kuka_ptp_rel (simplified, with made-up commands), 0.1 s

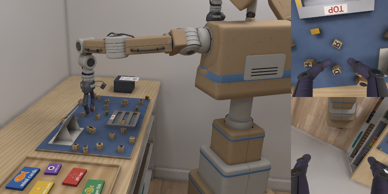R joints 149 -12 -119 77 -60 64 92, 347 -12 351, 0 0 -100, 0 100 0, 126, tips 0 -74 146, 0 74 147. L joints 52 85 -56 63 -84 0 39, 247 670 56, 0 -1 -100, -88 48 0, 34, tips 0 26 146, 0 -25 146. Torso joints 494. Base. Camera -1132 834 629, 89 -29 -35, -30 -95 2

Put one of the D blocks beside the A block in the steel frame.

R: PTP_REL {A1 -0.03, A2 0.03, A3 0.04, A4 0.05, A5 -0.02, A6 -0.06, A7 0.02}
L: PTP_REL {A1 5.51, A2 -2.25, A3 -5.70, A4 -5.57, A5 0.29, A6 0.61, A7 0.80}
